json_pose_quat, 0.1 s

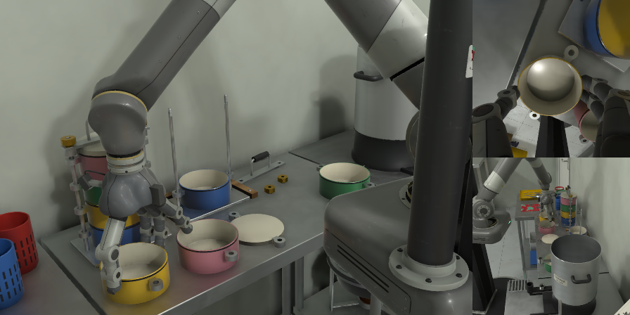R 344 423 56, 0 0 -100, 64 -77 0, 111, tips 0 -70 177, 30 62 179, 0 64 178, -30 117 163. Camera -450 570 559, 85 -37 -38, -41 -91 -4
{"arm": {"position": [0.344, 0.423, 0.056], "rotation": [0.001, -0.941, -0.338, -0.001], "gripper": 0.111, "thumb": [0.000, -0.070, 0.177], "index": [0.030, 0.062, 0.179], "middle": [0.000, 0.064, 0.178], "ring": [-0.030, 0.117, 0.163]}}

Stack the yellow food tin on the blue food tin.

{"arm": {"position": [0.344, 0.424, 0.064], "rotation": [0.001, -0.943, -0.334, -0.001], "gripper": 0.096, "thumb": [0.000, -0.046, 0.178], "index": [0.030, 0.044, 0.178], "middle": [0.000, 0.043, 0.178], "ring": [-0.030, 0.109, 0.168]}}
